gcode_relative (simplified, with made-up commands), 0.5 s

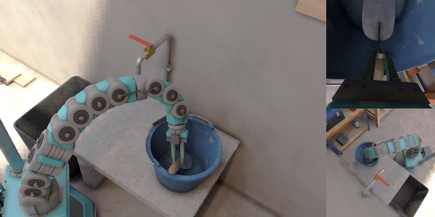R 619 -23 166, -2 -56 -83, 89 -39 24, 22. Camera 371 -659 1298, 16 63 -76, 98 -19 5

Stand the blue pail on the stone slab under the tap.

G91 G1 X0.2 Y-0.5 Z0.2 A0.0 B0.0 C0.0 S56.3
